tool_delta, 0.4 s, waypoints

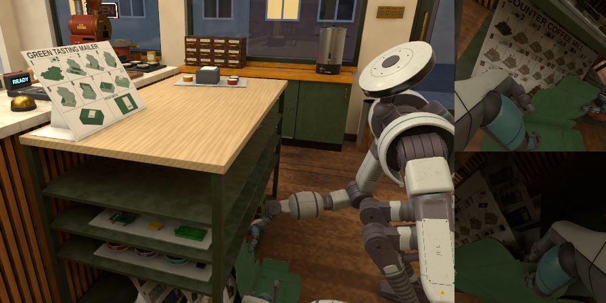R 117 1078 1325, -10 48 -87, -90 33 29, 0, tips 23 47 153, 33 64 154, 6 65 154. L 142 1013 975, 35 47 81, 92 -34 -19, 38, tips 21 -29 153, 30 -87 154, 6 -87 154. Base. Camera 1240, 0 39 92, 100 -1 0

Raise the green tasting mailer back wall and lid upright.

R476447502501500500500t501525489i496483492m500493496 L500500500500500500501t500500500i500500500m500500500 B500500500
